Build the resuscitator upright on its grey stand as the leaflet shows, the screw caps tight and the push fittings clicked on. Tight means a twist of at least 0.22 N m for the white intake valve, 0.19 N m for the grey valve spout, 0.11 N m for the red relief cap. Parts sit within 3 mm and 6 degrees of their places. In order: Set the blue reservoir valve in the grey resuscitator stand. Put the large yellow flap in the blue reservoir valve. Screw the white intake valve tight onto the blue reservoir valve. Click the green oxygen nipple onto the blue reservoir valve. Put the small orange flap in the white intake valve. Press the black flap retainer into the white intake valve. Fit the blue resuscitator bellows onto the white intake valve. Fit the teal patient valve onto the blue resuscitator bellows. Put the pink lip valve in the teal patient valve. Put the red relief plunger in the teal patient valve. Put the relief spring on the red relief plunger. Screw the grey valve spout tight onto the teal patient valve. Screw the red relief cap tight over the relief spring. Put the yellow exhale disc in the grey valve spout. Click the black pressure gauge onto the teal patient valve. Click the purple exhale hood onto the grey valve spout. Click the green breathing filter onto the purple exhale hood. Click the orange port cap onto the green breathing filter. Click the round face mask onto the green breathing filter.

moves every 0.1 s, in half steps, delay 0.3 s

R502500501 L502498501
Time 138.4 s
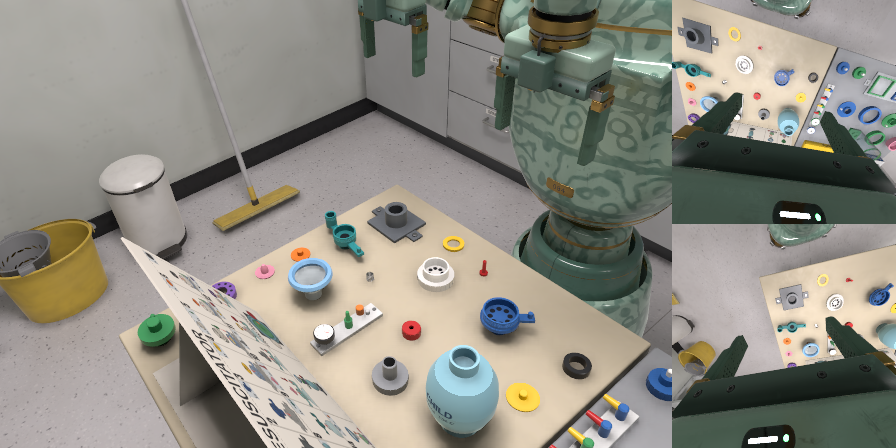C539 R514599473500600500561500421110e497566540 L554596398500600499561500421110e620550370

hold
R503500500498502499500
R505500496497504498500 L500500500
R510502493496504495500e500500500
R514504491493506492500e502498504
R519506487493510490500e501500506
R525506486491514486500e498508506
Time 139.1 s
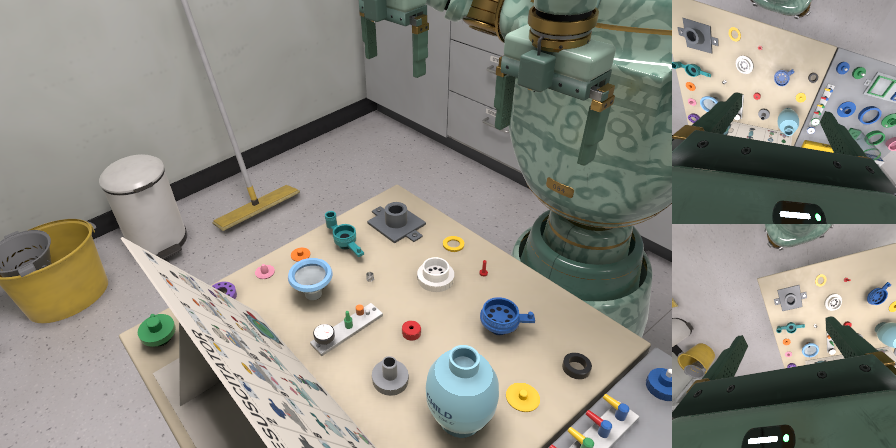C539 R515600472503600497559496419110e497567540 L554596398500600499561500421110e620550370

R530506482489516482500e499508509
R535504479488520479500e498508506
R543500475486524475500e499508509
R552498473486528468500e500508507
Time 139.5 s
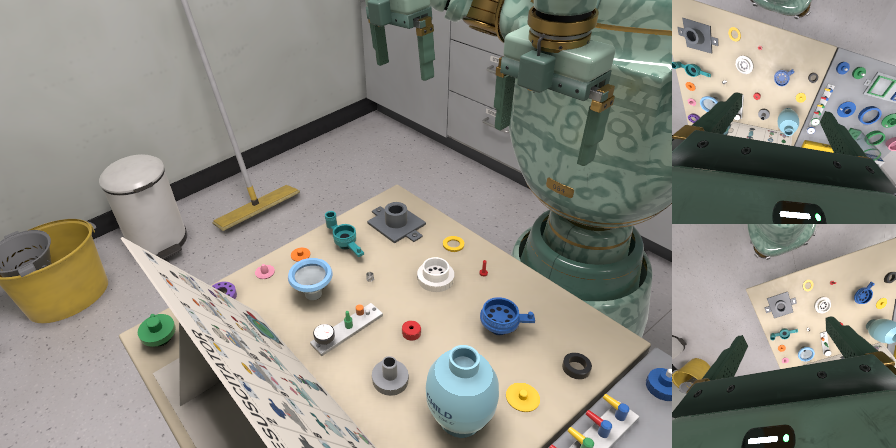C539 R520601469512599491551486415110e497567541 L554597398500600499561500421110e620550370

R556492471488532462500e499510509
R562484469489536455500e499510512
R566476467490540449500e498514513
R568468465494544441500e499514512
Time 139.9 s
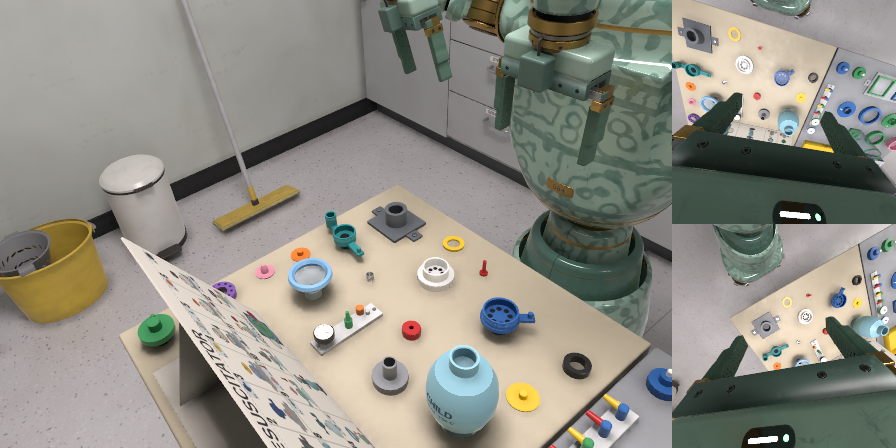C539 R530601463530593478527469409110e496569542 L554596398500600499561500421110e620550370

R566456464499548433500e501510513
R560444462505552425500e500512517
R553434462510554418500e499516519
R541426461515554412500e499516514
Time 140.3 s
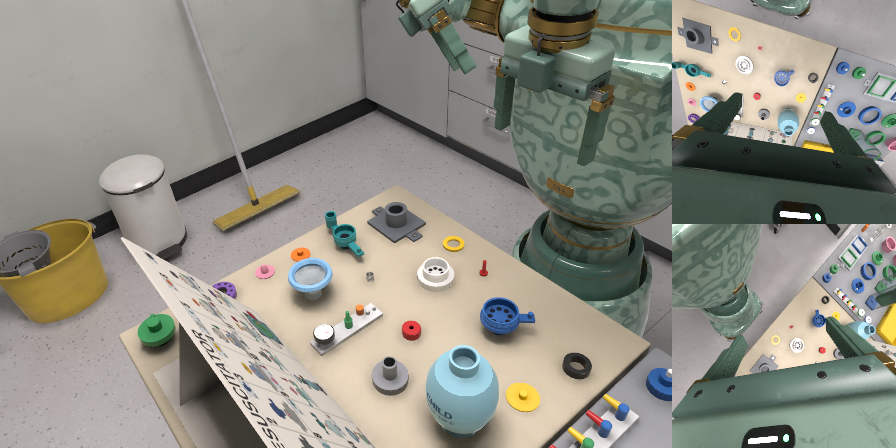C539 R546592454558569458475466409110e496571545 L554596398500600499561500421110e620550370

R525418459521554404500e499518519
R506414458528556394500e500518517
R485420457531554389500e500518520
R463426459534552386500
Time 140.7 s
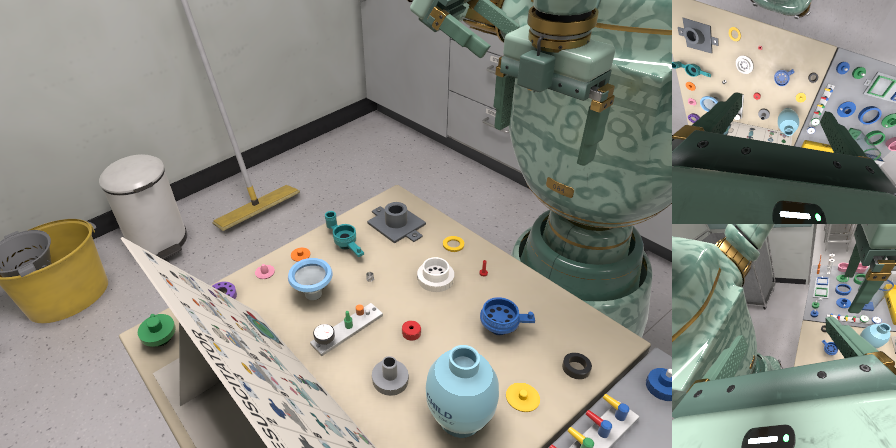C539 R553578446571536440434503425110e496574548 L554596398500600499561500421110e620550370

R440438456537550381500
R419456451537548378500
R402482441535548380500
R388514436536550383500
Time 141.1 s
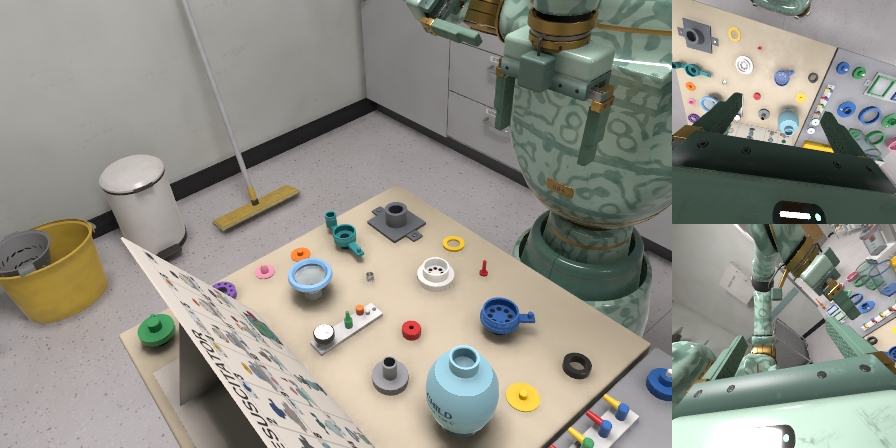C539 R545563437557499418445574461110e496576551 L554596398500600499561500421110e620550370

R382548438540552388500
R385580451542552392500e487524471
R399608466545552397500e486528468
R416632483549552405500e488526469
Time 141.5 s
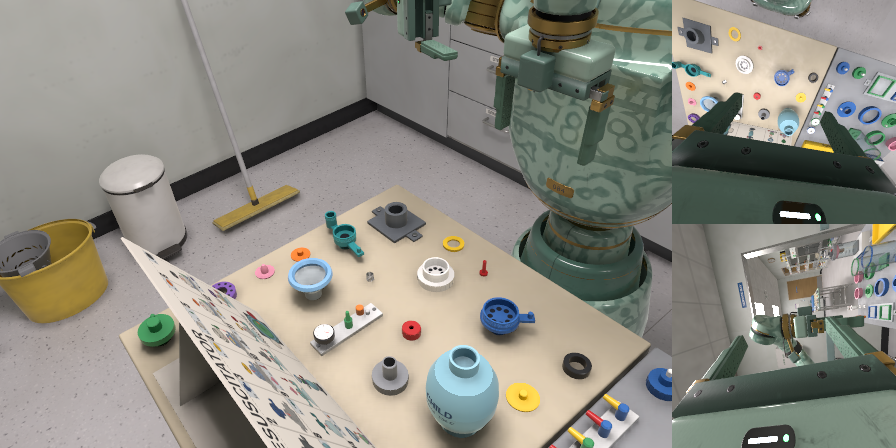C539 R522565425516491402518598494110e494579547 L554596398500600499561500421110e620550370

R434646502552552412500e491522469
R456650520553550420500e492522470
R477648535555548428500e493520472
R496640549555544438500e494518474
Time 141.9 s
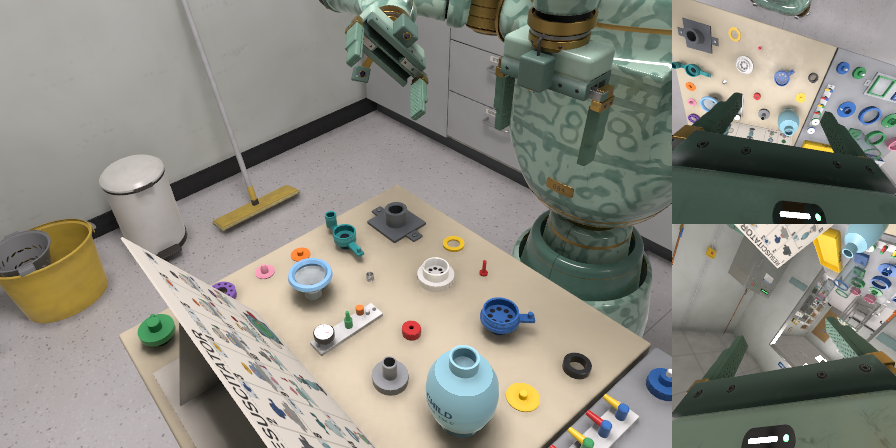C539 R504592420483526405578562503110e492585541 L554597398500600499561500421110e620550370

R509628559556542447500e494518474
R519612566555536456500e495520476
R527598569553532462500e496520475
R531580570549526466500e497518480
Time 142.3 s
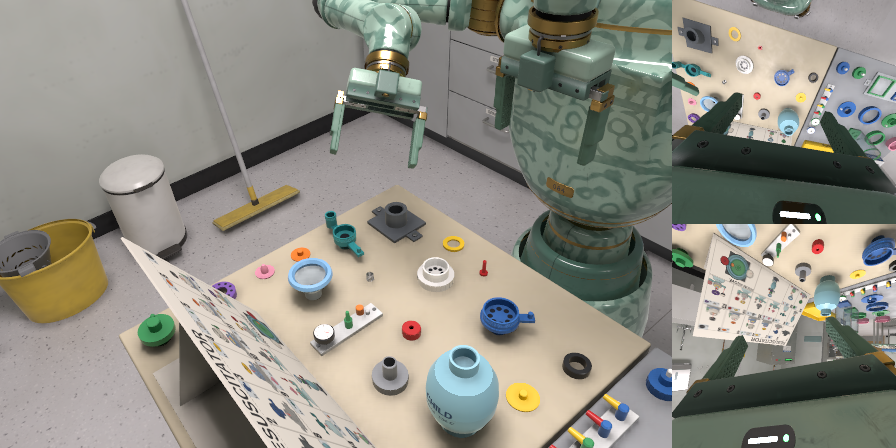C539 R502625432479573435598516486110e491590536 L554596398500600499561500421110e620550370

R532566568547522473500e498516479
R531552562543518479500e498516479
R530540557537514483500e500514480
R527532552535510486500e499514484
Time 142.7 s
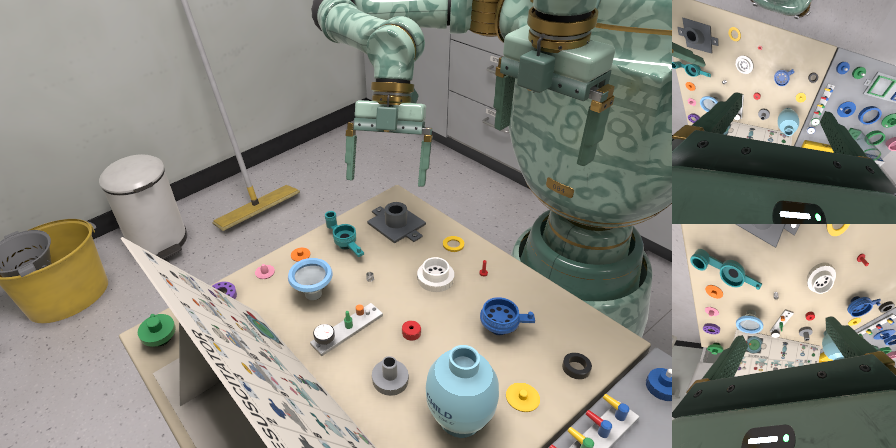C539 R508640445488592464596502472110e490594532 L554596398500600499561500421110e620550370

R521522545530508490500e499512487
R519516536524506490500e500510490
R514512528518504493500e500506493
R512508521514502495500e500506493
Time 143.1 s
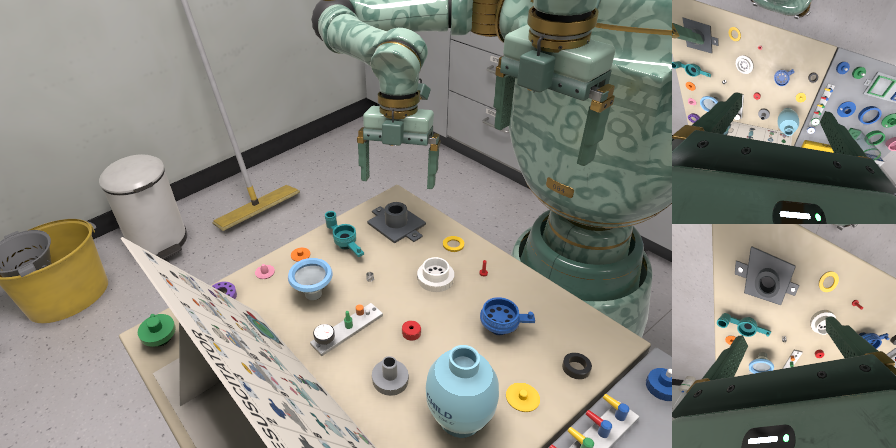C539 R514648457497600491593500463110e490598529 L554596398500600499561500421110e620550370

R509504514510500497500e499504494
R504500508506500499500e500502497
Re501500496
hold
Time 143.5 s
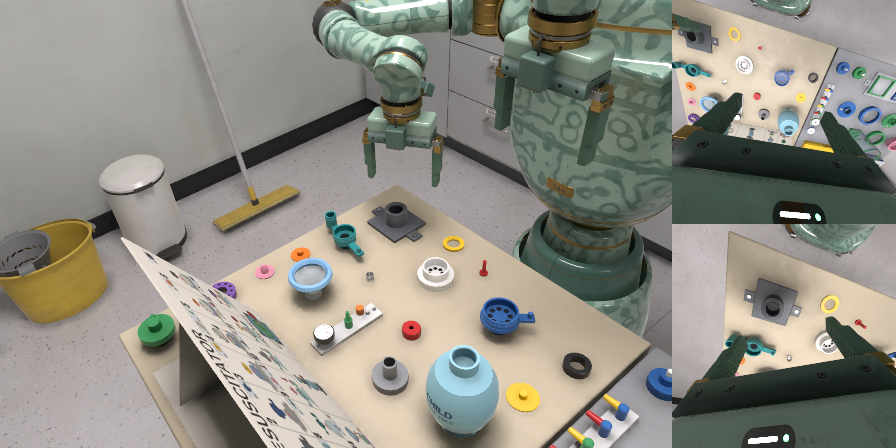C539 R516649461500600500593500462110e490599528 L554597398500600499561500421110e620550370

hold
L514518491500506500500
L529538481500510500468
L545560469500516500500
L555576461500520500500
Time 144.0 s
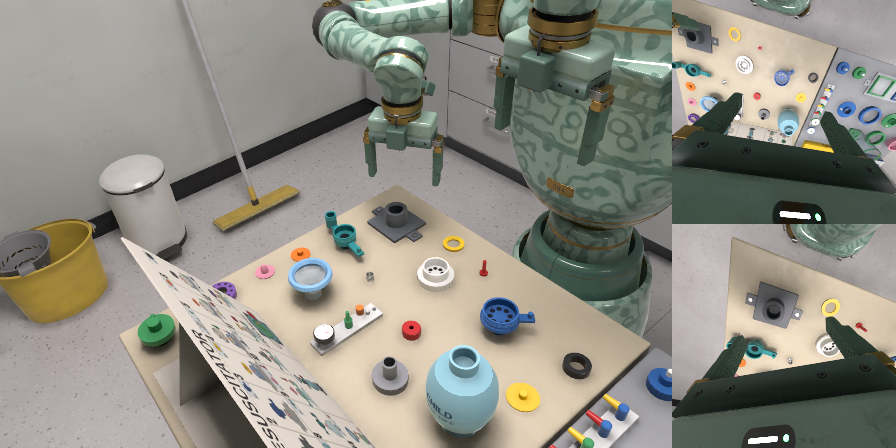C539 R516649461500600500592500462110e490599528 L555598397500600499560500420110e621551369

L559586456500524500500
L559588456500524500500
L561588458500522500500
L559586459500522500500
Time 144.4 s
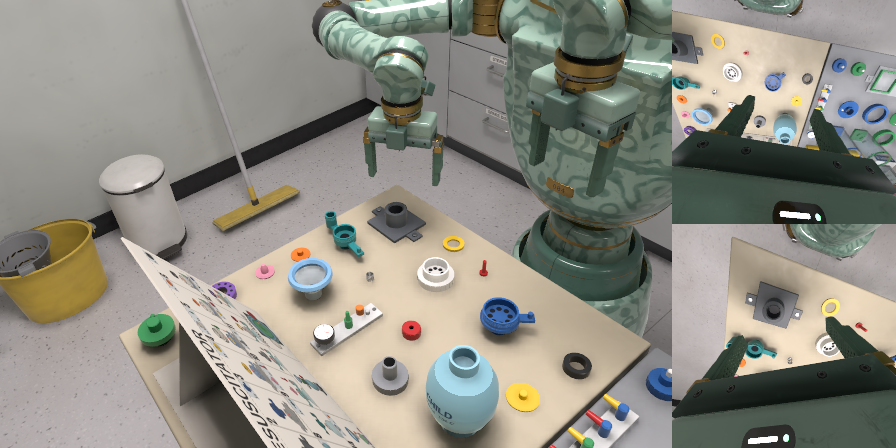C539 R516649461500600500592500462110e490599528 L564611391500600500550500413078e631564360

L559590459500524500500
L558588458500522500500
L554582460498520499500
L548574465498518499500
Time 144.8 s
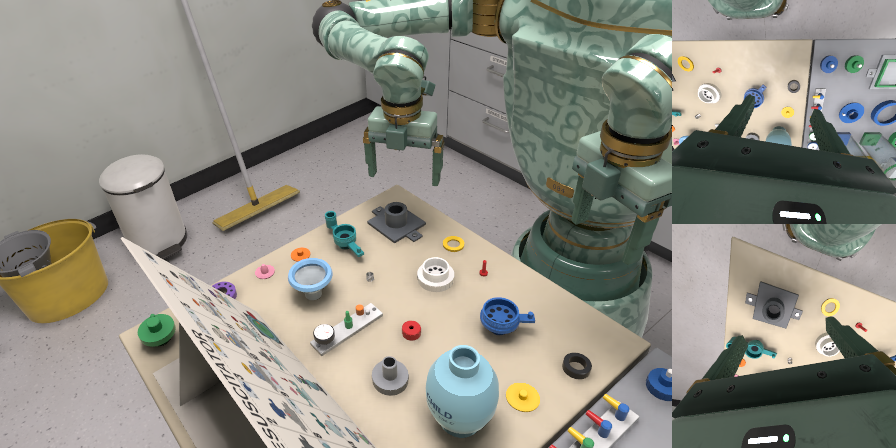C539 R516649461500600500592500462110e490599528 L577631381499600500534500406078e646580354

R500500500 L536558474500514500500
L527540483500510500500
L514520491
hold
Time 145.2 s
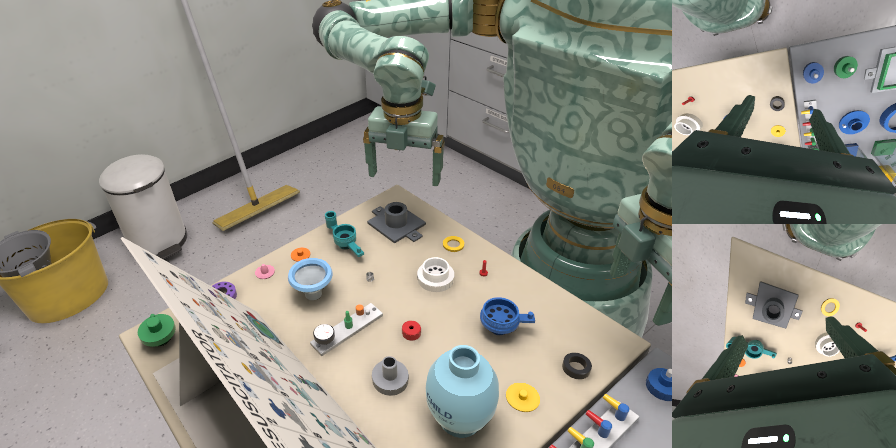C539 R516649461500600500592500462110e490599528 L588648373500600500520500402078e659590354

hold
hold
hold
hold
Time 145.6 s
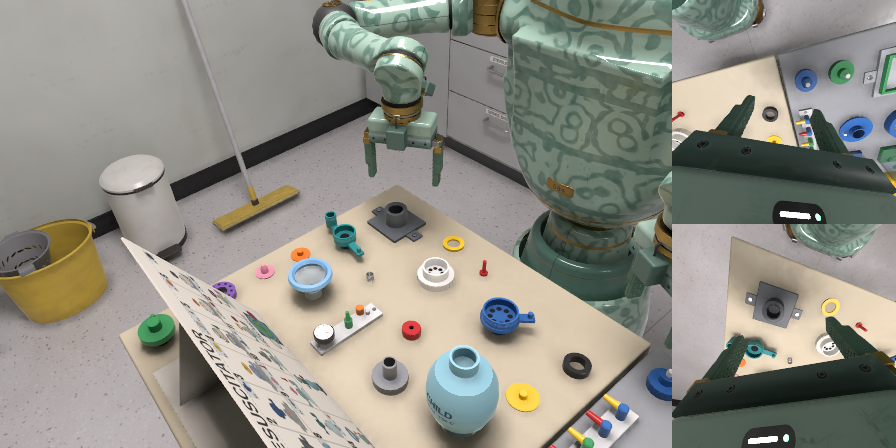C539 R516649461500600500592500462110e490599528 L591652371500600500517500401078e661592355

hold
L499498502500502500500
hold
L502498501
hold
R502498501 L502496501
R502486501e502460504 L502486501e502502501
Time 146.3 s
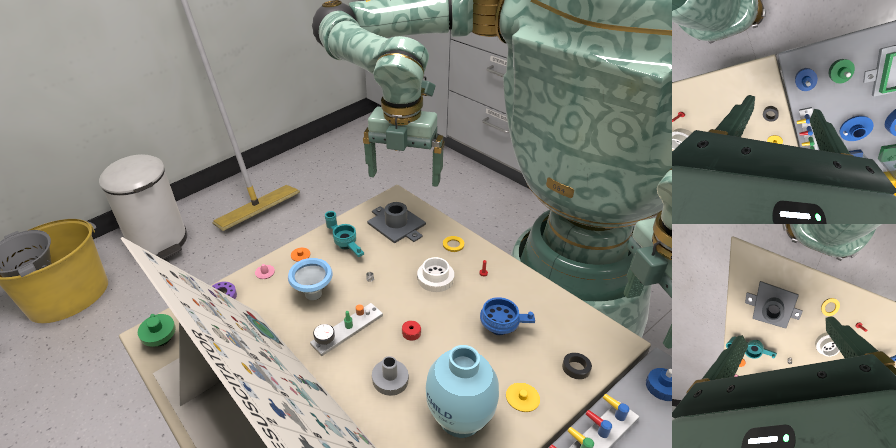C539 R516649461500600500592500462110e490599528 L590652372500600500516500401078e660592354

R502470501e508420506 L502472501e504498505
R502460501499500502500e514406508 L502462501e502488507
R502464501e514422505 L502464501e501486506
R499480502e509446501 L500480500e502498504
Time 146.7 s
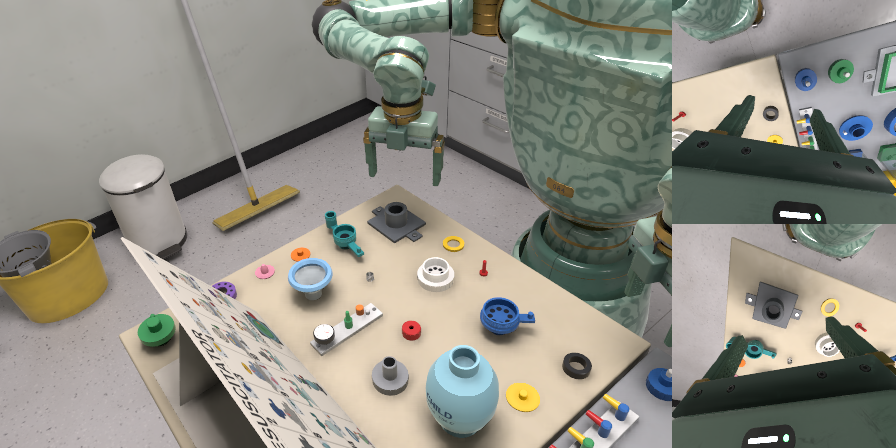C539 R516647461500600500592500462110e491591528 L590650372500600500516500401078e661592355

R498496499501500498500e504470498 L497496500e497508500
hold
R500498500
hold
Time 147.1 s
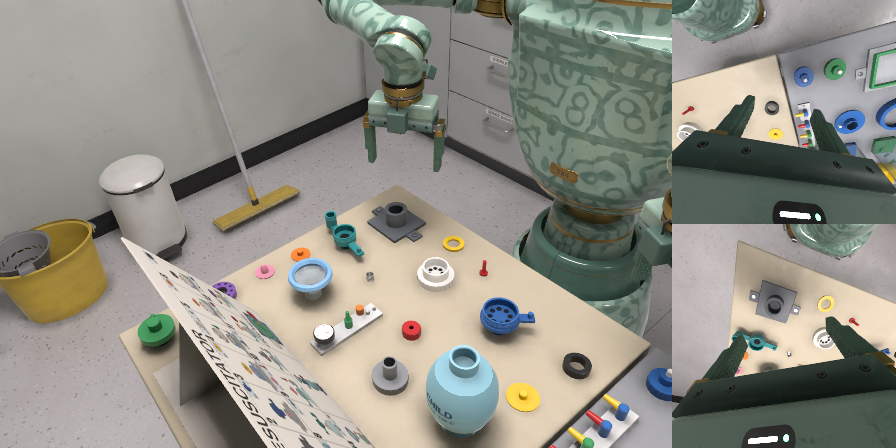C539 R516641461500600500593500462110e493578529 L591644372500600500516500401078e661591356

hold
B501498500
B504491499
B508481498
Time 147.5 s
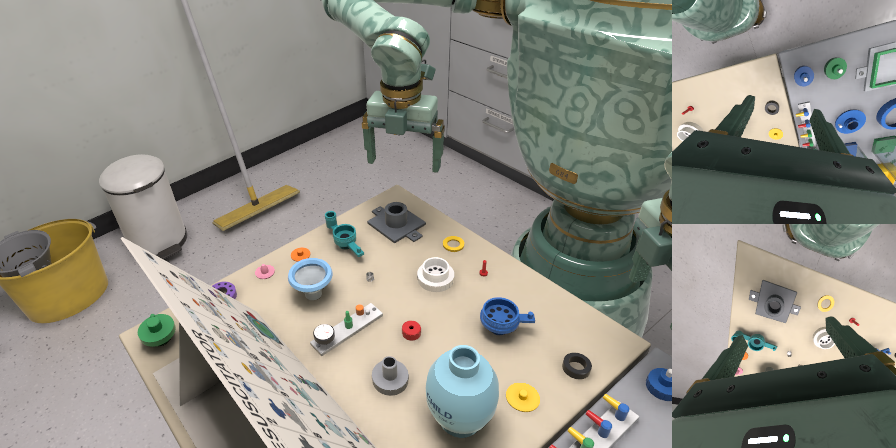C539 R516641461500600500593500462110e493578528 L590644372500600500516500401078e661591356

B513470498
B517461497
B520454497
B522450496
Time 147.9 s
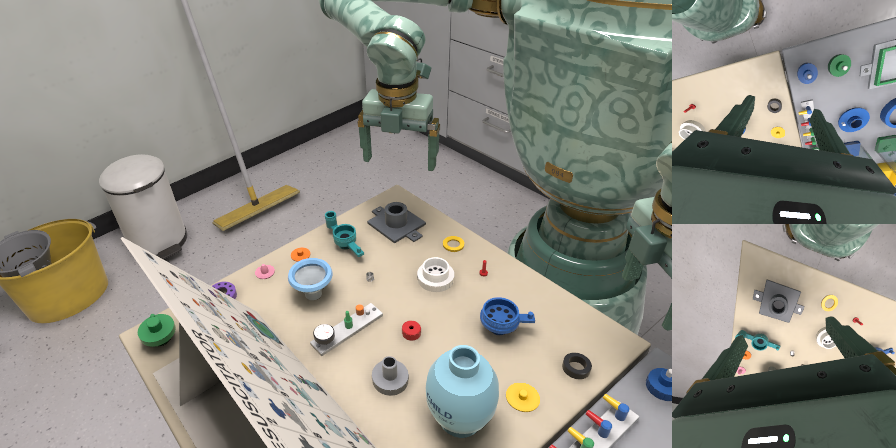C539 R509641465500600500592500462110e486578533 L583644376500600500516500401078e653591360

B524448496
B524447496
B522449496
B520454496
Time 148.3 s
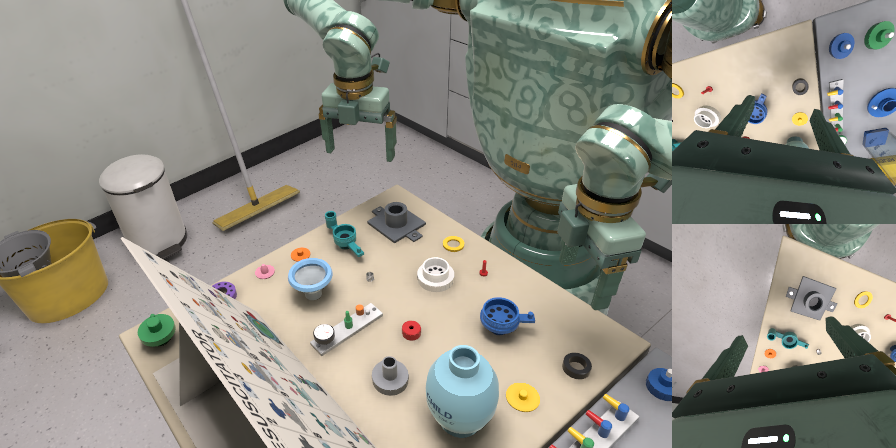C539 R491641476500600500592500461110e466578546 L564644386500600500515500401078e631591370

B518460497
B514469498
B509479498
B504490499
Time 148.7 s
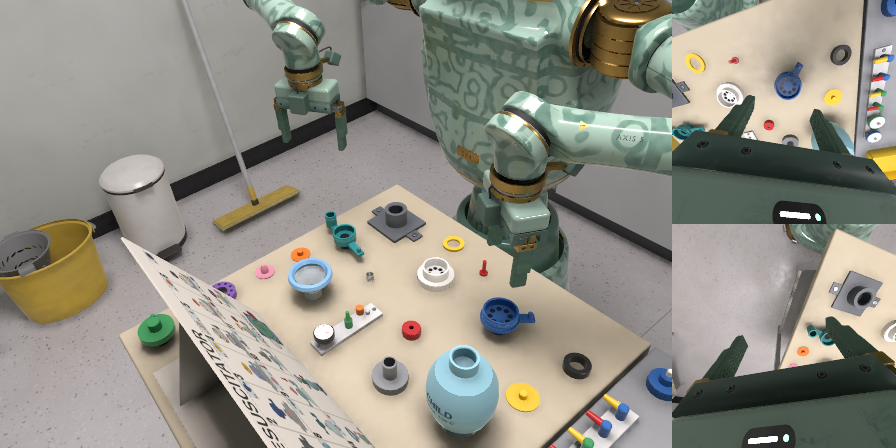C539 R468642490500600500591500460110e447578558 L541644399500600500513500401078e611591381

hold
hold
hold
hold
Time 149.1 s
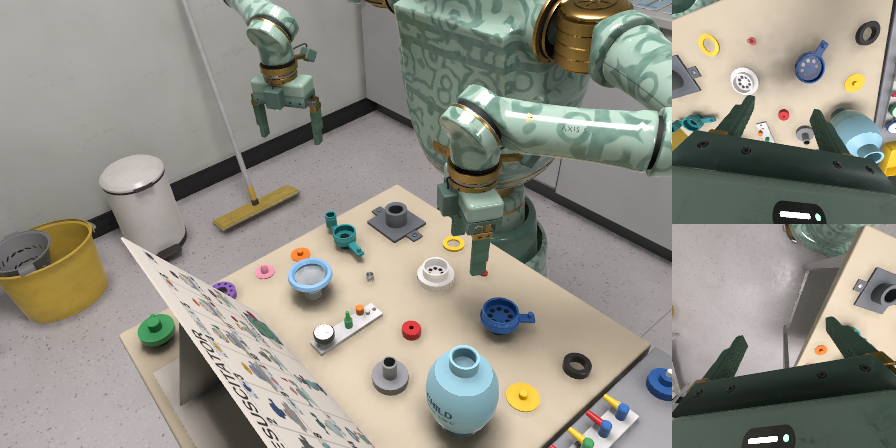C539 R463642494500600500591500459110e442578561 L535644402500600500513500401078e605591384

hold
hold
L515518489500506500500
L529540477500512500500
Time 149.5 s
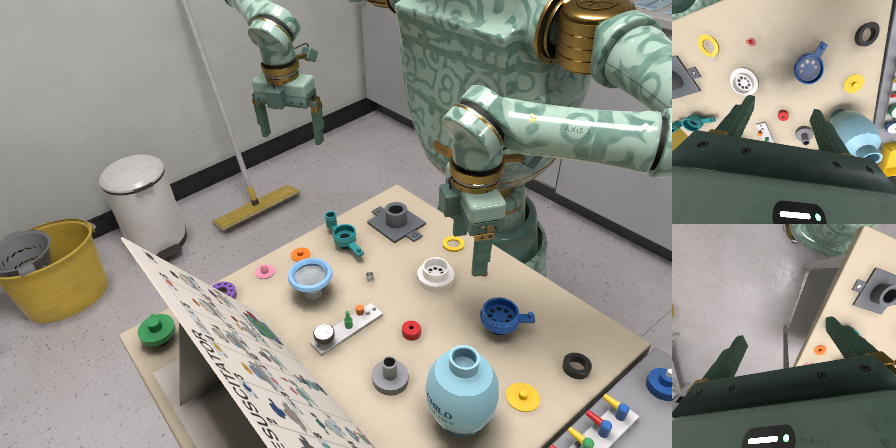C539 R463642493500600500591500459110e442578561 L535644402500600500513500401078e605591384

L542560466500516500500
L547572463499520502500
L540564469499516502500
L527548480500510500500
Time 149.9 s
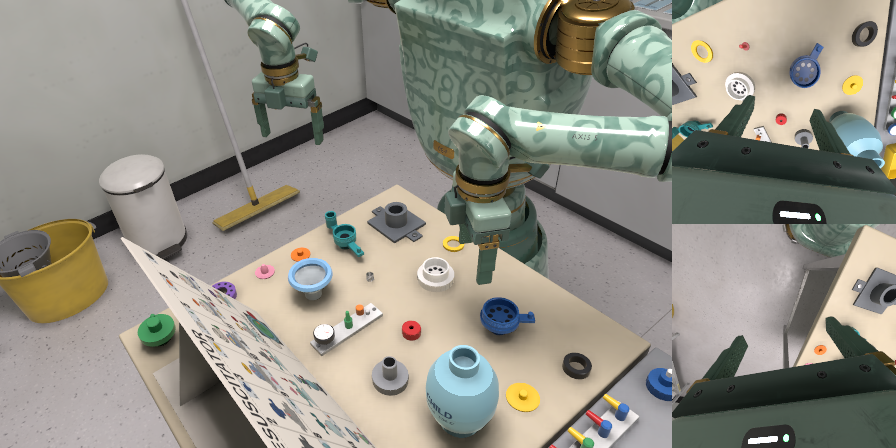C539 R463641493500600500591500459110e442578561 L541652397500600500506500400078e612593385

L513524489500506500500
L505506496
hold
hold
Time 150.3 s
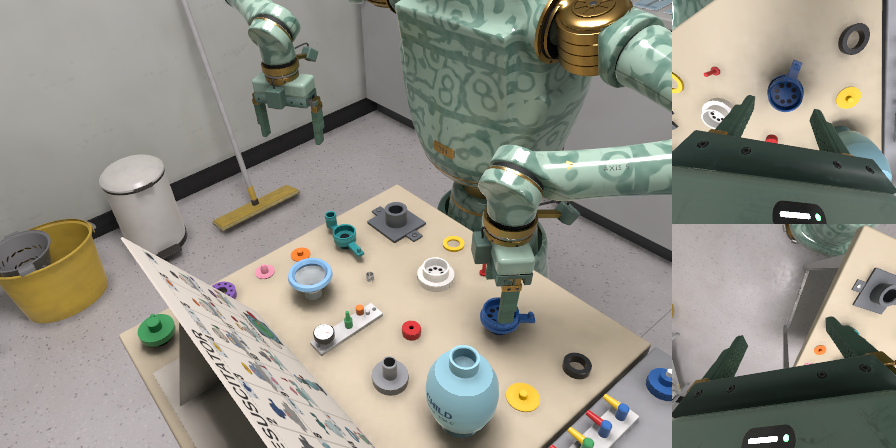C539 R463641493500600500591500459110e442578561 L547663393500600501496501400078e618595387

L502510504
L502522507
L502528507
L500530503
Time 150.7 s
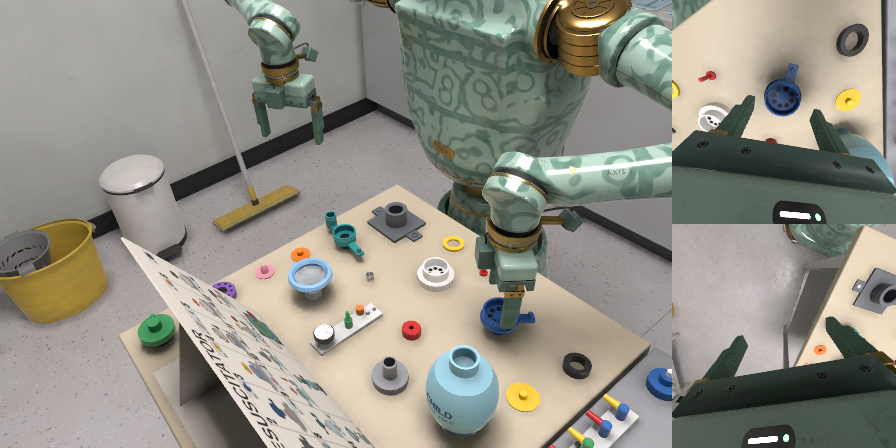C539 R463641493500600500591500459110e442578561 L547664393500600500496500400078e618595388

L500530500
L502528501
L502518501
L500508500500500500494
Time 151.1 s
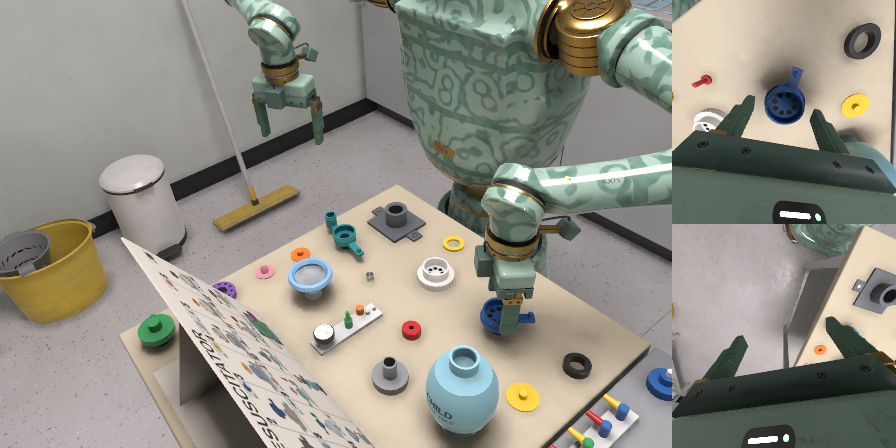C539 R463641493500600500591500459110e442578561 L547670393500600500496500400078e617597387

hold
L500498500499500502494
L502498501
L502498501500500500494
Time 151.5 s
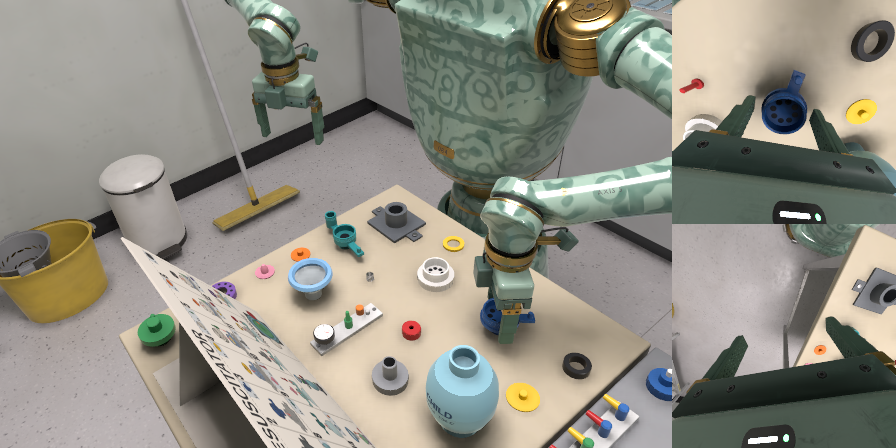C539 R464641493500600500591500459110e442578561 L547673393500600500496500400072e616598387

hold
L500500500500500500494
hold
L500498500
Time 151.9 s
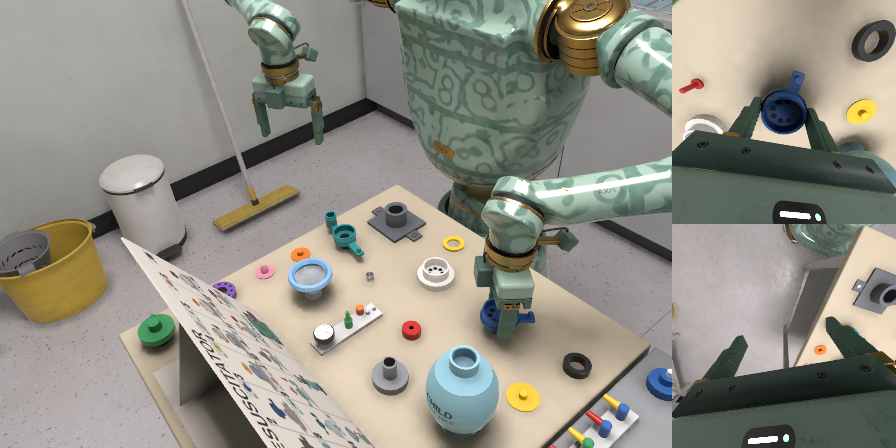C539 R464641493500600500591500459110e442578561 L548673393500600500496500400060e617598387

L500492500
L499486504500504500494
L494476518500526500500
L486470532498554499500
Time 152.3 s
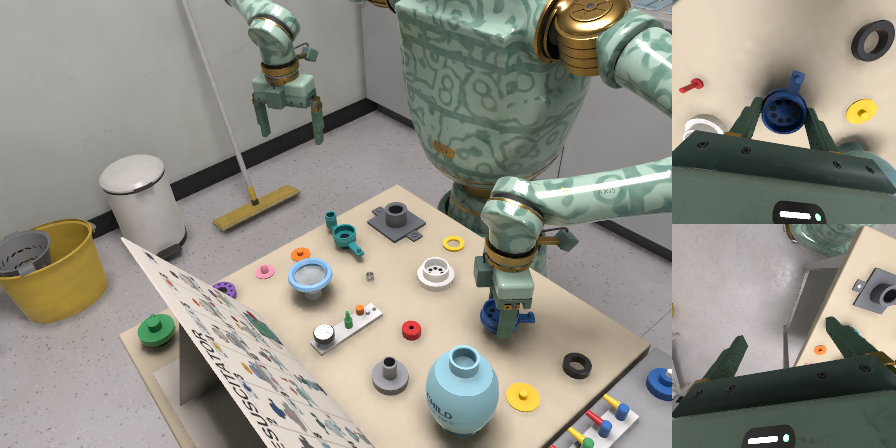C539 R463641493500600500591500459110e442578561 L547672393500600500496500400058e617598387

L480470545498576499500
L478474551500586500500
L477478555500590500500
L477480555500594500500e460504491
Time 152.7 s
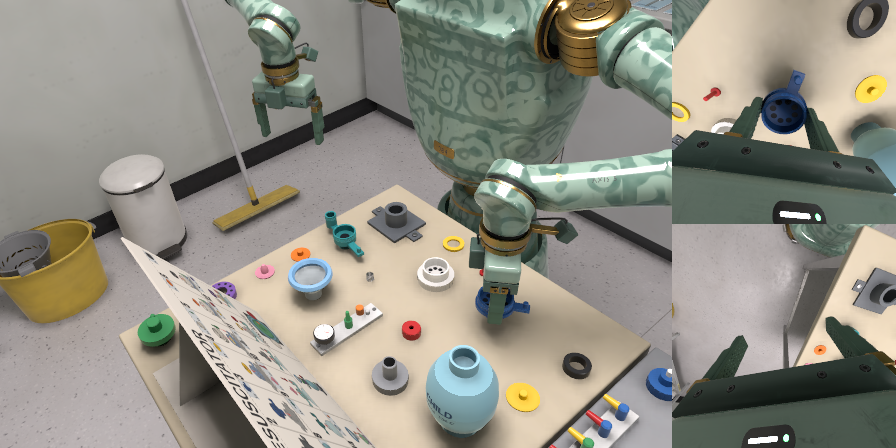C539 R463641493500600500591500459110e442578561 L545667399500600499462500408058e614598387

L476482554500594500500e458502489
L477484552500590500500
L476486554500590500500
L476486554500592500500
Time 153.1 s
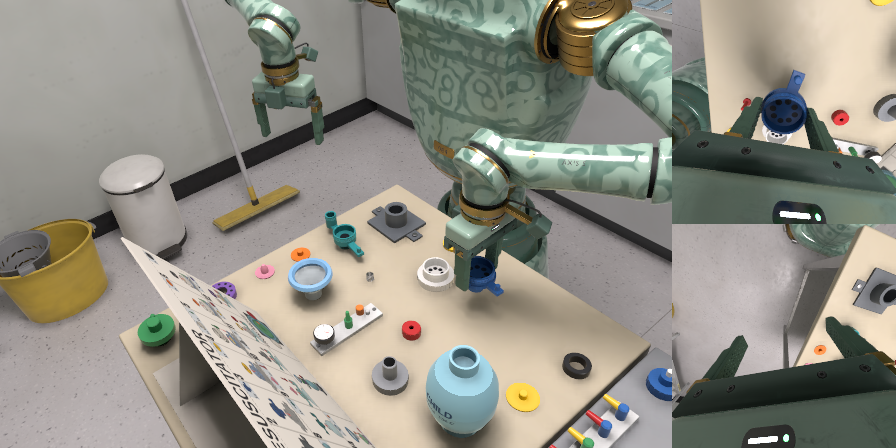C539 R463641493500600500591500459110e442578561 L539662411500600500412500453058e606599385

L478486554500592500500
L478488554502590501500
L477490552502590501500
L477492552500592500500
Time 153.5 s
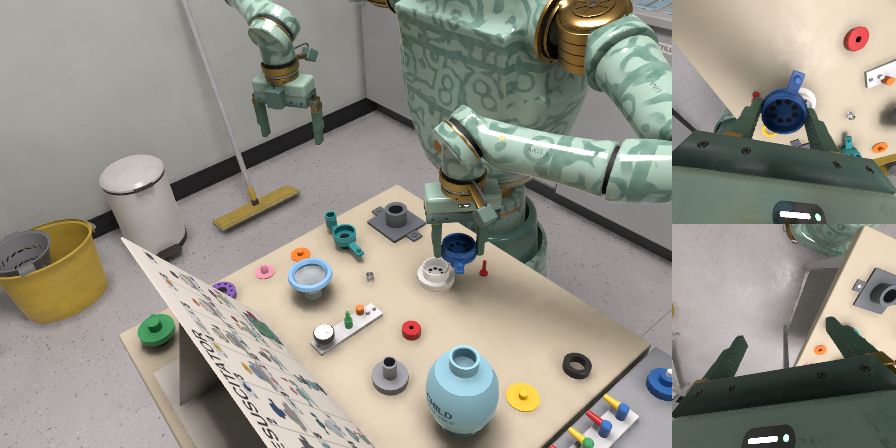C539 R463641493500600500591500459110e442578561 L533659424501600500404501529058e594601384

L476492554499592502500
L477492555500592503500
L478494554502590501500
L476496554500592500500
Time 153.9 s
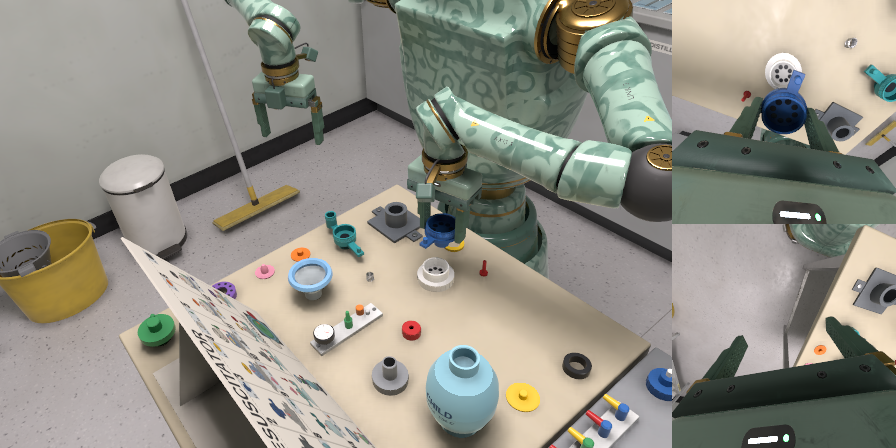C539 R463641493500600500591500459110e442578561 L529658434500600499438501578058e581605385

L476498554500592500500
L477500552500592500500
L478502554502592501500e444532533
L477504552502590501500e447536536
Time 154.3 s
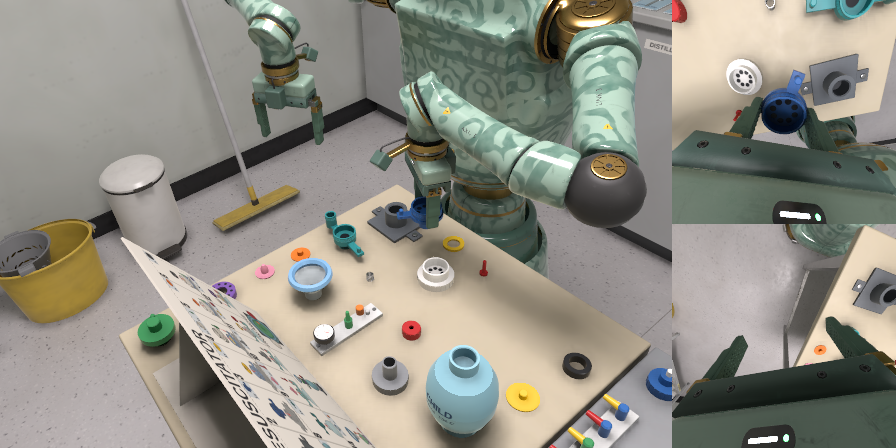C539 R463641493500600500591500459110e442578561 L523657447500600500510500599058e567609389

L479510546500580503500e457536535
L484512535499564502500e469530529
L492508521500536500500
L499502509502512501500
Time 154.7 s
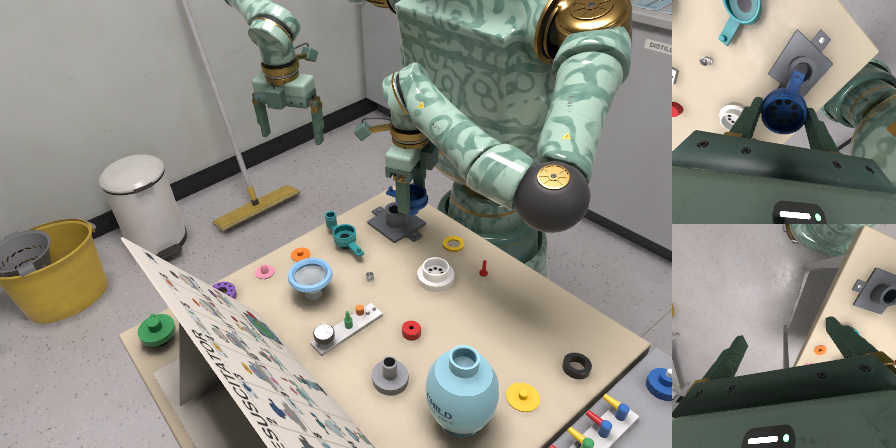C539 R463641493500600500591500459110e442578561 L518658456500600500562500579058e556615396

hold
L501500498500500500500
hold
L499500502
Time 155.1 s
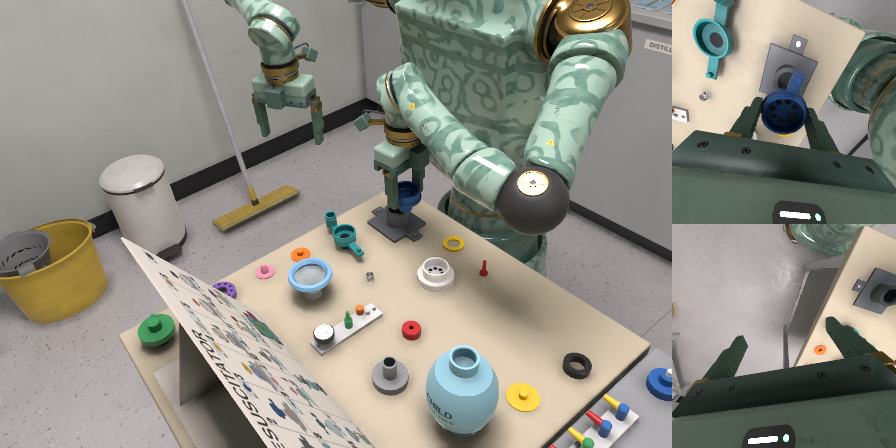C539 R463641493500600500591500459110e442578561 L517660459500600500574500567058e554618398

L491500513
L482502521
L479506522498502499500
L484508518
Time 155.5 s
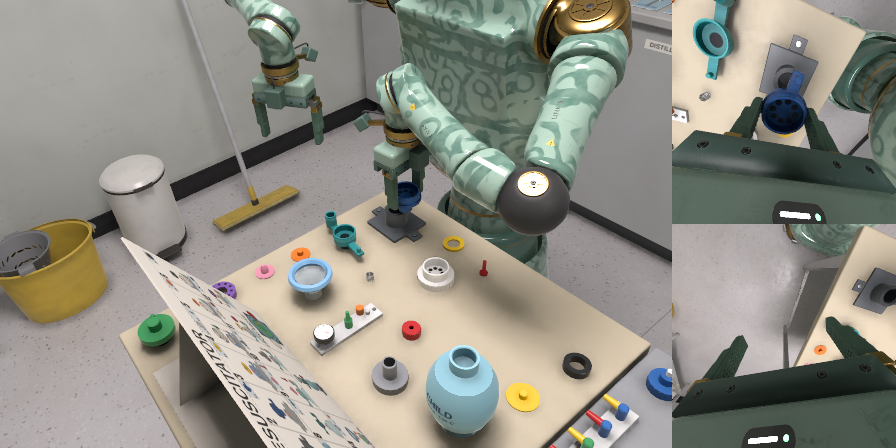C539 R464641493500600500591500459110e442578561 L516660460500600500574500567058e553618399

L493508510
L499508502
L500508500
L500510500
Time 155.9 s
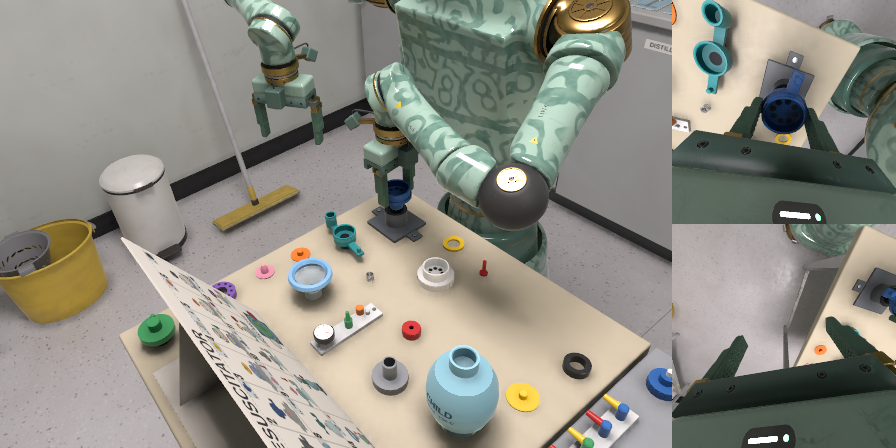C539 R463641493500600500591500459110e442578561 L513661463501600499575500566058e548619402

L502516501
L502522501
L502524501
L502522501
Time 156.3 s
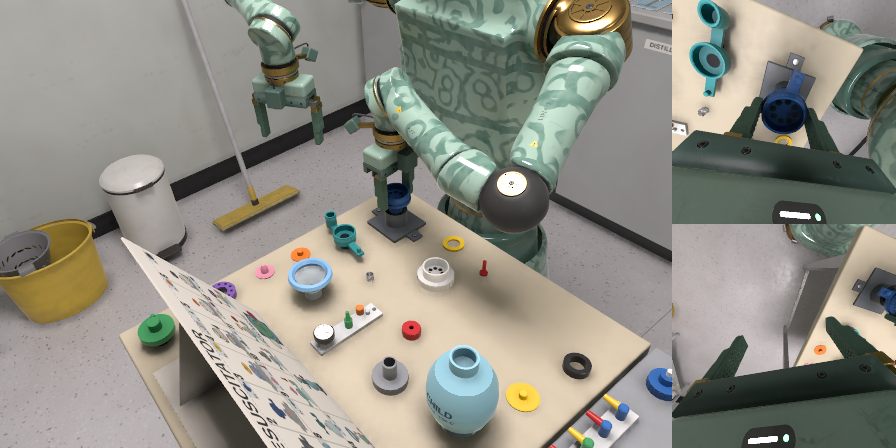C539 R463641493500600500591500459110e442578561 L513665463501600500575500566058e550621403

L500516500
L500510500
hold
hold
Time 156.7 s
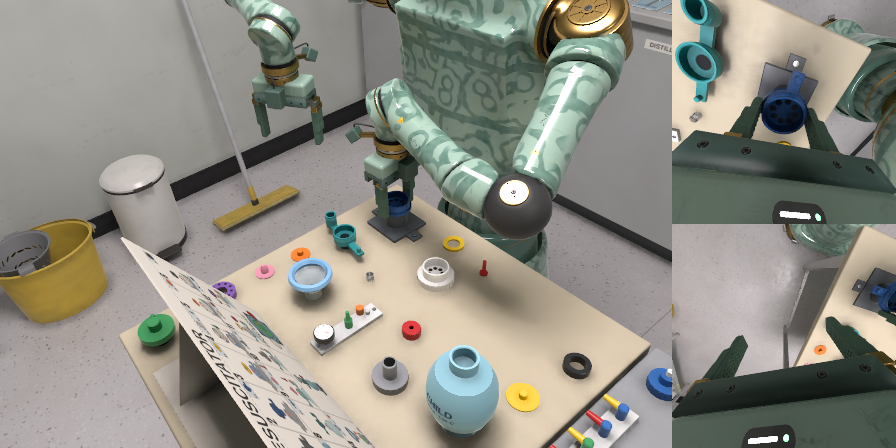C539 R463641493500600500591500459110e442578561 L513669463501600499575500566058e551625404

L501502498500500500510
hold
L502502501
hold
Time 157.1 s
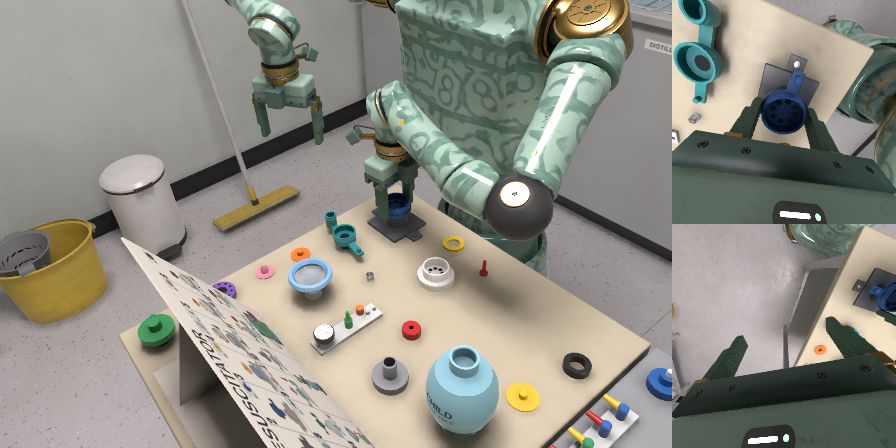C539 R463641493500600500591500459110e442578561 L513670463500600499575500566068e552626404

L502496501
L500482500
L501464496500498500500
L512444474500488500500e506454472
L521434444500474500494e531442451
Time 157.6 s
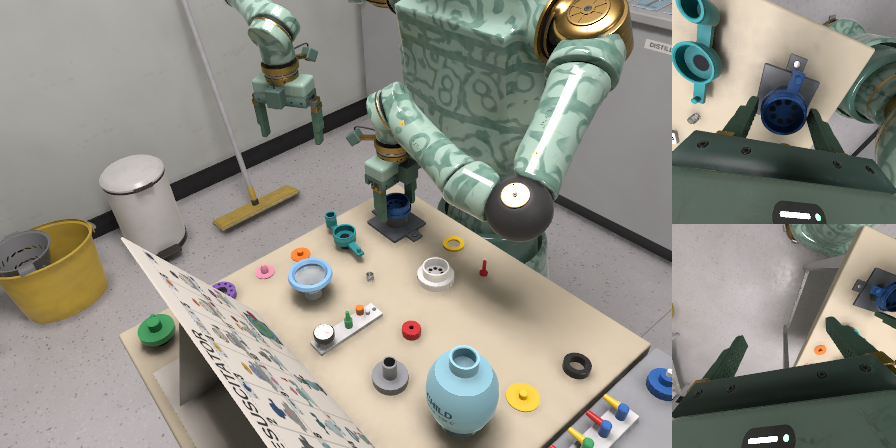C539 R463641493500600500591500459110e442578561 L513669463500600499575500566068e551625404

L532456412500460500500e571454440
L538488389501450498494
L541508379501446498500
L543514376500444500494
